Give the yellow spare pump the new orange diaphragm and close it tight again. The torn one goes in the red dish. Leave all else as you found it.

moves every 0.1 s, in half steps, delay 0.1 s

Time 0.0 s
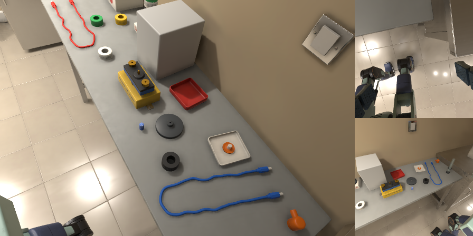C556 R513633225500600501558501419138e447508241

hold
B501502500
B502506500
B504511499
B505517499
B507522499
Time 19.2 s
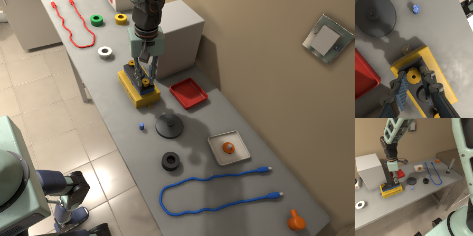C556 R491643385500600500408500462025e444522332

R500500500498386499500
R500500500498386499500
R500500500499384502500
R500500500499386502500
R500500500497386501500
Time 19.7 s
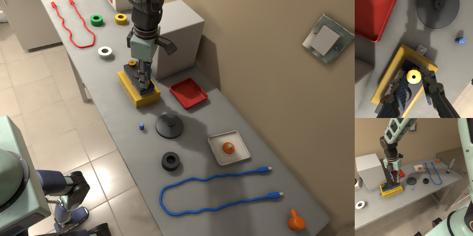C556 R491643385500600500489500401025e450521327

R500500500497388501500
R500500500497388501500
R500500500498388499500
R499500502498388499500
R499500502498388499500
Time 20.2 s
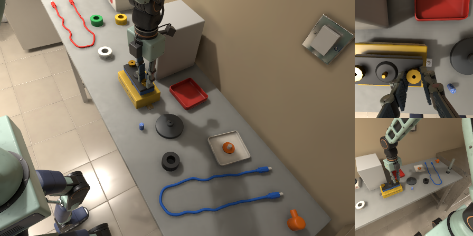C556 R491643385500600500583500444025e456522323

R499500502500386500500
R499500502500386500500
R499500502500388500500
R499500502500386500500e532512478
R499500502498386499500
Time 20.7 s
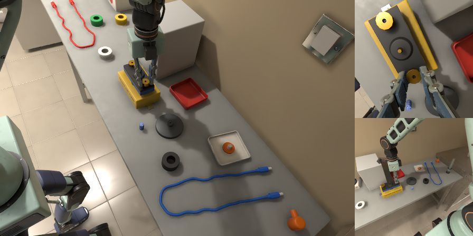C556 R492643385500600500589500546025e462524318

R499500502498386499500
R499500502499386502500
R499500502499388502500
R499500502499386502500
R499500502499386502500
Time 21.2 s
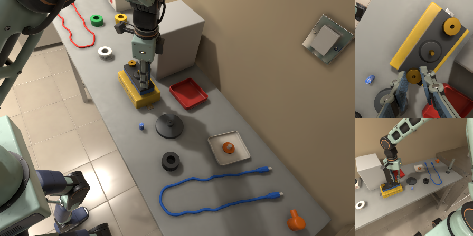C556 R492643385500600500502500600025e470527313

R499500502500388500500
R499500502500404500511
R499500502500482500500
R499500502500566500500
R498500499500606500500
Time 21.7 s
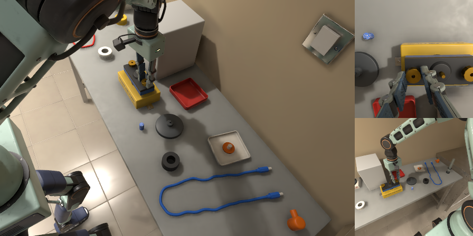C556 R492643385500600500432500573033e477531309

R498500499500612500500
R501500498500614500500
R500500500500612500500e476488517
R500500500500616500500
R500500500502614501500
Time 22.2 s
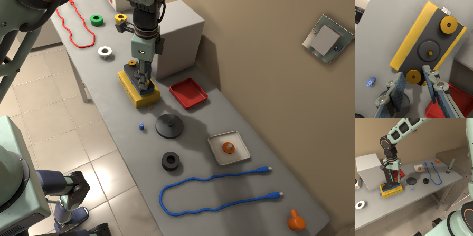C556 R491643385500600500528500596036e468526314

R500500500500612500500
R499500497500612500500
R500500500501614498500
R500500500500612500500
R500500500500614500500
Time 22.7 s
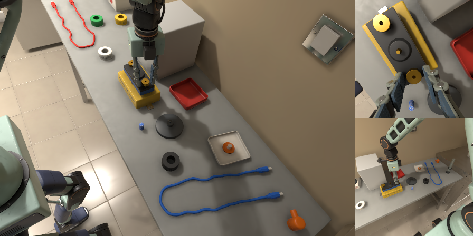C556 R491643385500600500598500520036e461523319

R502498501500612500500
R500498500500612500500
R500500500501612498500
R500502500501614498500
R498500499500614500500
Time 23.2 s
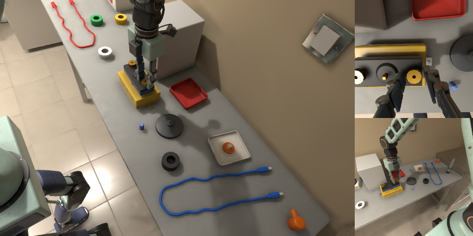C556 R492643385500600500564500423036e454522324

R500500500500614500500
R500500500501614498500
R500500500501612498500
R500500500502612501500
R500500500502614501500
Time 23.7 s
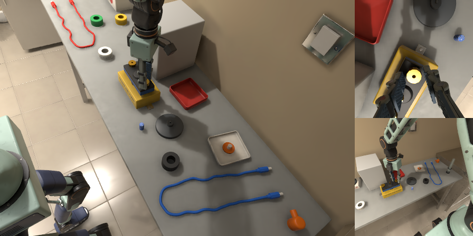C556 R491643385500600500454500411036e447521330

R501500498500614500500e482500513
R498500499500612500500
R500500500501608498500
R500500500501566498500
R500500500500522500500
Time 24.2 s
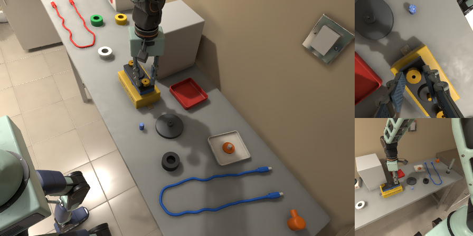C556 R491643385500600500401500487036e442522333

hold
hold
R500500500500498500482
hold
hold
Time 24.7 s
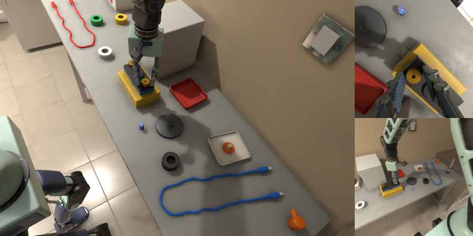C556 R491643385500600500400500497034e442522334

hold
hold
hold
R500500500500492500490
R500500500500452500500
